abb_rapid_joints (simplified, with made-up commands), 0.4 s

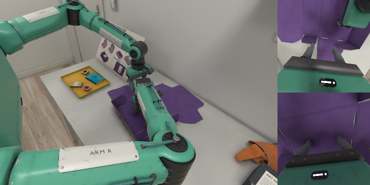R joints 76 15 -97 85 77 -79 70, 576 7 15, 0 0 -100, 5 -100 0, 92. L joints 96 30 -111 91 95 -72 -29, 625 146 109, 0 0 -100, -100 -4 0, 64. Torso joints 641. Base. Camera 294 -460 660, 37 66 -65, 88 -47 2
T_ROB_R: MoveAbsJ [75.8,14.7,-97.1,85.1,77.0,-78.5,69.9], v10, fine, tool0;
T_ROB_R: g_MoveTo 92.1;
T_ROB_L: MoveAbsJ [96.0,30.4,-111.2,90.6,95.3,-71.8,-29.5], v10, fine, tool0;
T_ROB_L: g_MoveTo 63.5;
Set_torso [640.8];
Set_base [0.0,0.0,0.0];

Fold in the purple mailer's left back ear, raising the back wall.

T_ROB_R: MoveAbsJ [74.8,13.6,-98.5,83.4,76.3,-78.7,69.8], v30, fine, tool0;
T_ROB_R: g_MoveTo 92.4;
T_ROB_L: MoveAbsJ [94.2,27.0,-111.4,80.7,97.3,-71.4,-35.5], v150, fine, tool0;
T_ROB_L: g_MoveTo 110.0;
Set_torso [639.5];
Set_base [0.1,0.0,0.0];
